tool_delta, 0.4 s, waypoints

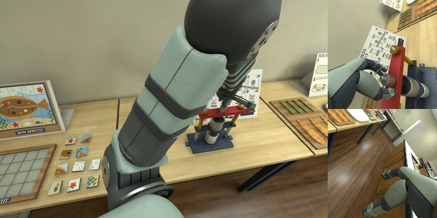R 447 372 -117, 0 100 0, 100 0 0, 81, tips 13 -8 103, 20 86 105, 5 88 106, -9 34 55. L 251 430 422, -1 100 0, -50 0 -86, 42, tips 13 -12 105, 20 -67 106, 5 -66 105, -9 -34 55. Base. Head 65 46. Camera 1553, 0 72 69, 100 0 0

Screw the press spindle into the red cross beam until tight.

R500500500t500500500i500502500m500500500r500500500 L501500501500500464487t500494500i499509499m500507500r500500500 B500500500
